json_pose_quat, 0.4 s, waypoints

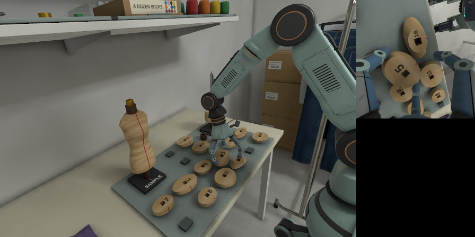R 336 99 71, -29 -1 -96, -69 70 20, 100, tips 0 -64 146, 41 24 147, -53 32 146. Base. Camera -63 650 569, 72 -55 -41, -64 -76 -10
{"arm": {"position": [0.336, 0.099, 0.071], "rotation": [0.137, 0.385, -0.911, -0.053], "gripper": 0.100, "thumb": [0.000, -0.064, 0.146], "index": [0.041, 0.024, 0.147], "middle": [-0.053, 0.032, 0.146]}, "base": [0.000, 0.000, 0.000]}

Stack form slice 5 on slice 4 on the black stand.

{"arm": {"position": [0.338, 0.098, 0.073], "rotation": [0.137, 0.381, -0.913, -0.054], "gripper": 0.085, "thumb": [0.001, -0.055, 0.146], "index": [0.042, 0.024, 0.147], "middle": [-0.045, 0.019, 0.146]}}
